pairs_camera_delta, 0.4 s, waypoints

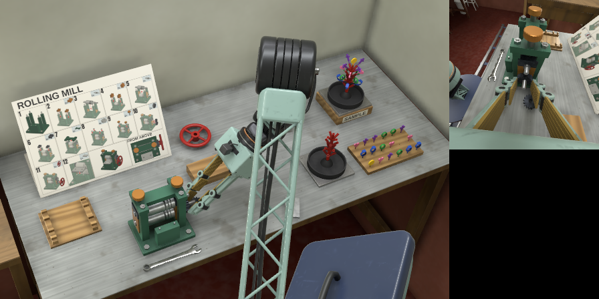R -90 149 1944, -66 69 30, -44 -68 59, 39. Base. Camera 1611, 4 -67 -74

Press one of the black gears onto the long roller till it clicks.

rotation rx=-0.2 ry=-0.3 rz=+0.3 grip=-9 | base forward=+0 left=+0 turn_left=-0.1
